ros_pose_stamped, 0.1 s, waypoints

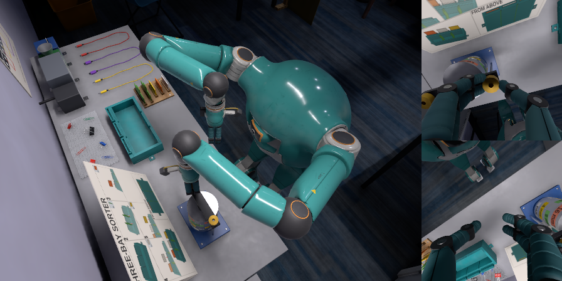R 320 -79 216, 0 -1 -100, 59 81 0, 37, tips 0 -27 146, 12 27 147, -12 27 147. L 485 19 191, 1 0 -100, -43 -90 0, 21, tips 0 20 145, 12 -18 146, -12 -18 146. Base. Camera 648 343 1007, -32 -43 -84, -81 59 0
right_pose: {position: {x: 0.3205, y: -0.0789, z: 0.2165}, orientation: {x: 0.309, y: 0.951, z: -0.002, w: 0.002}}
right_gripper: {position: 0.0369}
right_thumb: {thumb_x: 0.0000, thumb_y: -0.0273, thumb_z: 0.1455}
right_index: {index_x: 0.0115, index_y: 0.0267, index_z: 0.1467}
right_middle: {middle_x: -0.0115, middle_y: 0.0266, middle_z: 0.1467}
left_pose: {position: {x: 0.4850, y: 0.0193, z: 0.1915}, orientation: {x: 0.976, y: -0.220, z: 0.004, w: 0.001}}
left_gripper: {position: 0.0207}
left_thumb: {thumb_x: 0.0000, thumb_y: 0.0197, thumb_z: 0.1447}
left_index: {index_x: 0.0115, index_y: -0.0179, index_z: 0.1457}
left_middle: {middle_x: -0.0115, middle_y: -0.0184, middle_z: 0.1461}
base: {forward: 0.0000, left: 0.0000, turn_left: 0.000}

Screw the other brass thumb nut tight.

right_pose: {position: {x: 0.3199, y: -0.0789, z: 0.2167}, orientation: {x: 0.309, y: 0.951, z: -0.001, w: 0.001}}
right_gripper: {position: 0.0366}
right_thumb: {thumb_x: 0.0000, thumb_y: -0.0274, thumb_z: 0.1455}
right_index: {index_x: 0.0115, index_y: 0.0278, index_z: 0.1466}
right_middle: {middle_x: -0.0115, middle_y: 0.0270, middle_z: 0.1466}
left_pose: {position: {x: 0.4842, y: 0.0204, z: 0.1917}, orientation: {x: 0.935, y: -0.353, z: 0.005, w: -0.002}}
left_gripper: {position: 0.0059}
left_thumb: {thumb_x: 0.0000, thumb_y: 0.0080, thumb_z: 0.1406}
left_index: {index_x: 0.0115, index_y: -0.0111, index_z: 0.1435}
left_middle: {middle_x: -0.0115, middle_y: -0.0112, middle_z: 0.1438}
base: {forward: 0.0001, left: 0.0002, turn_left: 0.000}
